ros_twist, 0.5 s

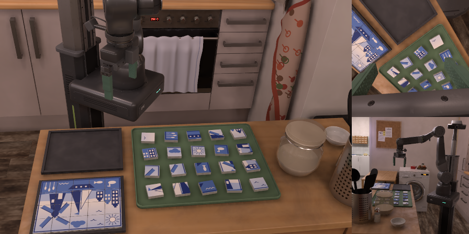R 280 -391 260, 0 0 -100, 0 100 0, 110. Base. Camera 752 -1146 825, -30 74 -60, 91 42 6

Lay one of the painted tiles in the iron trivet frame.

twist: {linear: {x: 0.002, y: 0.002, z: 0.000}, angular: {x: 0.00, y: 0.00, z: 0.00}}
gripper: {position: 0.110}
cmd_vel: {linear: {x: 0.169, y: 0.089}, angular: {z: 0.009}}
